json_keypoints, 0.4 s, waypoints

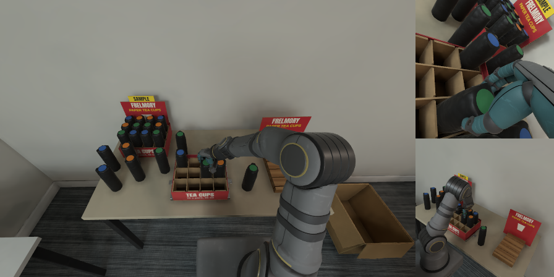R 471 156 918, 2 0 -100, 71 70 1, 48, tips 13 9 105, 17 69 105, 4 69 105. Base. Camera 21 157 1541, 70 -2 -71, -2 -100 0
{"arm": {"points": [469.3, 156.3, 1038.4, 447.1, 132.2, 918.1, 495.1, 179.8, 918.7], "thumb": [13.1, 9.0, 104.7], "index": [17.4, 69.4, 105.4], "middle": [3.5, 69.0, 105.0]}, "base": [0.0, 0.0, 0.000]}

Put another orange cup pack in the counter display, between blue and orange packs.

{"arm": {"points": [468.4, 156.4, 1086.9, 446.4, 132.4, 966.6, 494.2, 179.9, 967.3], "thumb": [13.1, 8.9, 104.7]}, "base": [0.1, -0.1, 0.000]}
